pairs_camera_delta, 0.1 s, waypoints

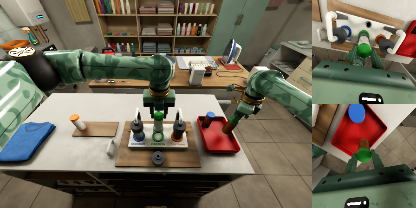R 372 71 545, 1 71 70, 63 -55 55, 41. L 11 47 486, 0 70 71, 100 1 -1, 41. Base. Head 0 45. Camera 590, 0 -71 -71

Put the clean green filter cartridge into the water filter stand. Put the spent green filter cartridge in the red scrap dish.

R: position x=-1 y=+3 z=+5 rotation rx=-0.1 ry=+0.0 rz=-0.1 grip=-10 | L: position x=+0 y=+12 z=+13 rotation rx=+0.1 ry=+0.4 rz=-0.1 grip=-10 | base forward=+0 left=+0 turn_left=+0.0 | head pan=-0.1 tilt=+0.0
